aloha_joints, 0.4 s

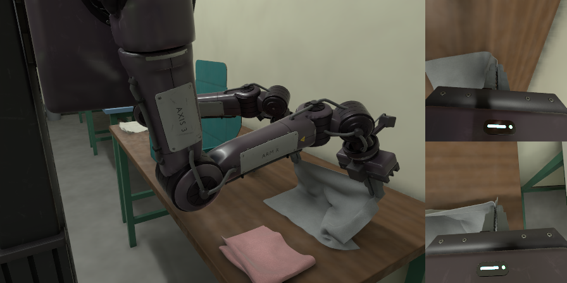R joints 10 -9 0 95 37 -69 139, 590 -238 115, 51 -7 -86, 0 -100 9, 3. L joints 25 6 -39 84 -14 -78 -37, 583 13 109, 45 0 -89, 89 1 45, 2. Torso joints 824. Base. Camera -32 -578 446, 46 83 -33, 88 -48 0
[0.436, 0.097, -0.678, 1.460, -0.244, -1.364, -0.644, 0.02, 0.167, -0.153, -0.008, 1.656, 0.650, -1.203, 2.428, 0.03, 0.824, 0.000, 0.000, 0.000]

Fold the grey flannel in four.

[0.534, 0.035, -0.678, 1.174, -0.230, -1.218, -0.671, 0.00, 0.315, -0.162, 0.111, 1.358, 0.433, -1.129, 2.584, 0.05, 0.824, 0.000, 0.000, 0.000]
